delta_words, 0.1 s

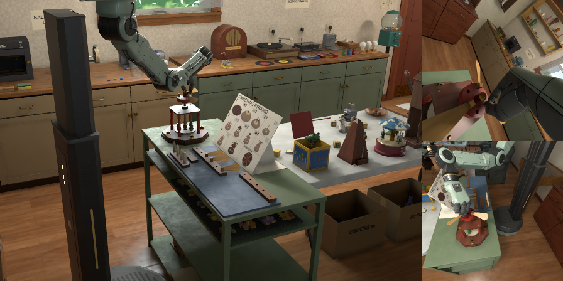R -120 715 2447, 10 96 26, -84 -6 53, 0, tips 19 42 148, 22 67 150, 8 54 76, -13 51 68. Base. Camera 1772, 0 38 92, 100 -1 0

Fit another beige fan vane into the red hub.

R down 5 tipaway 0 open 1t502515495i503484494m500500500r500500500 B500500500
